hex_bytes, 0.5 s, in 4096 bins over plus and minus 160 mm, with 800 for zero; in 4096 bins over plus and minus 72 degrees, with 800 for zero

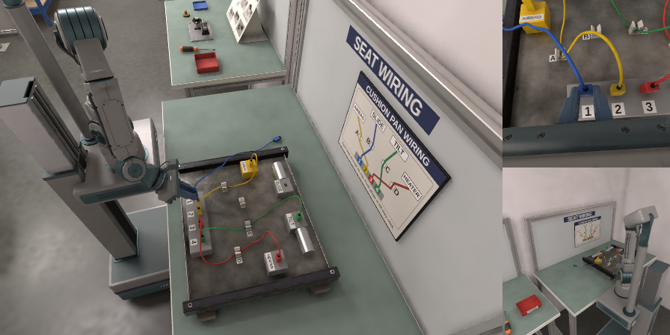R -193 790 549, 63 76 14, 22 0 -98, 18. Base. Camera 918, 0 77 64, 100 0 0

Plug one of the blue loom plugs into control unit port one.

7B57F886C7FC80E7FDFFF800800800
